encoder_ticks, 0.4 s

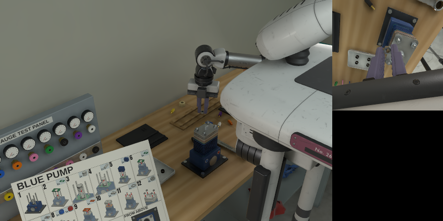R joints 86 103 -66 130 -65 98 -74, 554 -100 1049, 1 0 -100, -84 -54 -1, 13. Torso joints 625. Base. Camera -176 713 1751, 64 -55 -54, -67 -74 -3
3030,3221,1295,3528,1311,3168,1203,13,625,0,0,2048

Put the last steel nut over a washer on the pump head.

3077,3189,1285,3579,1291,3163,1044,9,625,0,0,2048
